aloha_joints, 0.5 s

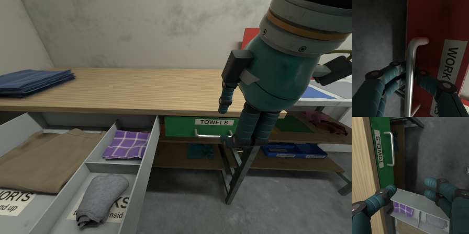R joints 118 49 -115 134 58 -59 -62, 389 -97 920, 42 3 -91, -91 -2 -42, 46, tips 0 -32 145, 12 31 146, -12 31 146. L joints -42 63 -23 121 -65 -28 -67, 191 389 719, 79 -4 -62, 61 -3 79, 0, tips 0 7 146, 12 -6 147, -12 -6 147. Torso joints 480. Base. Head 0 33. Camera 197 0 1055, 84 0 -54, 0 -100 0
[-0.727, 1.103, -0.405, 2.119, -1.136, -0.481, -1.172, 0.00, 0.000, 0.007, 0.146, 0.012, -0.006, 0.147, -0.012, -0.006, 0.147, 2.051, 0.848, -2.015, 2.334, 1.020, -1.028, -1.078, 0.36, 0.000, -0.032, 0.145, 0.012, 0.031, 0.146, -0.012, 0.031, 0.146, 0.480, 0.000, 0.000, 0.000, 0.000, 0.576]

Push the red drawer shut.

[-0.718, 1.104, -0.409, 2.117, -1.125, -0.482, -1.179, 0.00, 0.000, -0.017, 0.130, 0.012, 0.011, 0.137, -0.012, 0.012, 0.137, 2.052, 0.848, -2.014, 2.336, 1.019, -1.030, -1.077, 0.36, 0.000, -0.032, 0.145, 0.012, 0.031, 0.146, -0.012, 0.032, 0.146, 0.480, 0.000, 0.000, 0.000, 0.000, 0.576]
